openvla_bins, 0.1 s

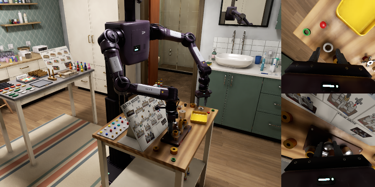R 189 222 1377, 1 92 40, 0 -40 92, 33. L 490 89 1732, 1 92 40, -97 10 -20, 53. Base. Camera 814, -1 -92 -40

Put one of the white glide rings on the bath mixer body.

128 128 128 128 165 144 51 128 128 128 128 128 128 122 128 128 128
